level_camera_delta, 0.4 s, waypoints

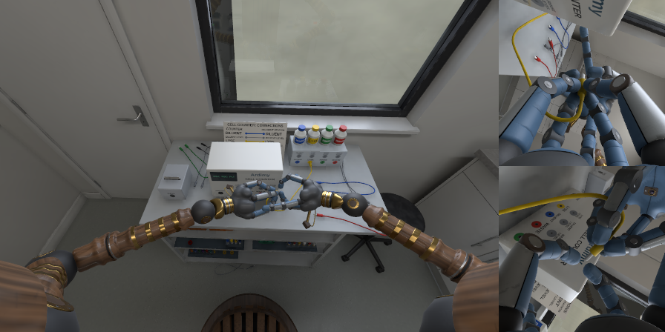R 124 707 459, -82 36 45, -12 -87 48, 13, tips 0 -16 162, 145 0 158, 0 17 162, -146 0 157. L 94 691 425, 90 22 38, -26 -44 86, 10, tips 0 17 178, 16 0 179, 1 -13 178, -14 0 178. Base. Head 0 50. Camera 1742, 0 77 64, 100 0 0

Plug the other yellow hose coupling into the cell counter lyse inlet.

R500500501500500500500t500500500i501500500m500500500r501500500 L482481502512495517490t500494497i489500494m500511494r509500495 B500500500
